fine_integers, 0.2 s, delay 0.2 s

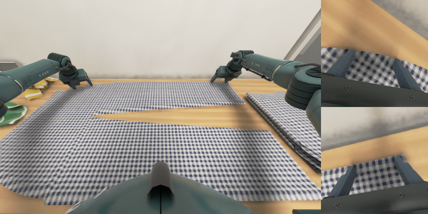R 739 -370 843, 53 1 -85, 1 -100 -1, 80. L 690 470 838, 48 19 -86, 38 -93 0, 80. Base. Head 0 43. Camera 112 0 1200, 73 0 -68, 0 -100 0
73852,-36979,84276,-30105,-52,-8555,8000,68964,47013,83788,-28824,-5646,-7957,7999,0,0,0,14,7519

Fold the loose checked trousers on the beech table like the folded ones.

73848,-36975,83873,-30108,-51,-8550,8000,68962,47007,83426,-28836,-5647,-7947,8000,-9,3,0,19,7519
